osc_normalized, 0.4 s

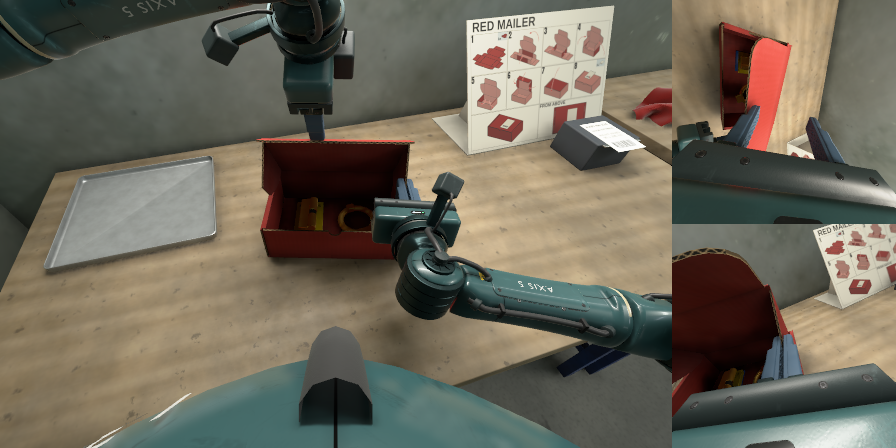R 498 -112 924, 98 -5 -19, -5 -100 -3, 2. L 510 25 1056, 51 -1 -86, 86 -2 51, 65. Base. Head 0 48. Camera 107 0 1266, 67 0 -74, 0 -100 0

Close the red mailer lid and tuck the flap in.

[0.000, 0.000, 0.000, 0.000, 0.000, 0.000, 0.93, -0.052, -0.002, -0.156, 0.003, -0.002, -0.005, -0.20, 0.000, 0.000, 0.000, 0.000, 0.000]
